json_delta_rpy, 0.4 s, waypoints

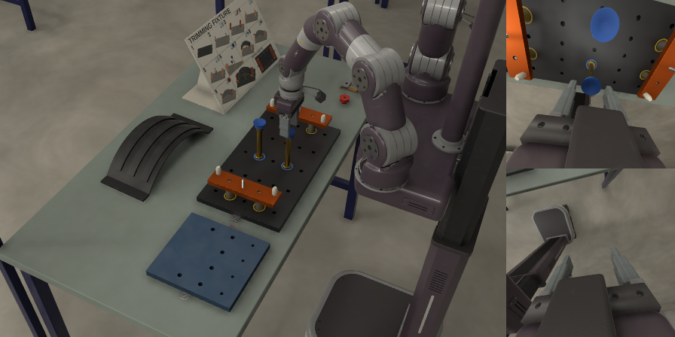R 76 -442 301, 0 -1 -100, 0 -100 1, 74. L 399 -28 186, 0 0 -100, 0 -100 0, 52. Base. Camera -126 1232 1320, 33 -64 -69, -89 -46 0

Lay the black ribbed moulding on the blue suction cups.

{"right": {"position": {"x": 0.3, "y": -0.2, "z": -0.1}, "rotation": {"roll": 0.2, "pitch": -0.2, "yaw": -0.3}}, "left": {"position": {"x": -0.2, "y": -0.3, "z": 27.7}, "rotation": {"roll": -0.1, "pitch": 0.0, "yaw": -0.3}}, "base": {"forward": 0.4, "left": -0.7, "turn_left": 0.0}}
